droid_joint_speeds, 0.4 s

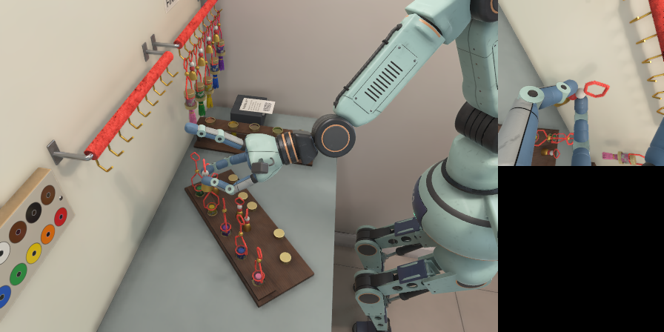R joints -37 17 110 36 -34 29, 570 340 1072, 90 29 -31, 42 -78 47, 77, tips 0 -13 146, 97 55 127, -12 7 147. Torso joints 210. Base. Camera 379 804 1564, 16 -70 -69, -97 -23 0

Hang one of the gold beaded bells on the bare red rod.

[-0.09, 0.37, -0.97, 1.27, 0.08, -1.20, 0.49, 0.000, 0.000, 0.000, 0.000, 0.000, 0.000, 0.000, 0.000, 0.000, 0.000, 0.000, 0.000, 0.000]
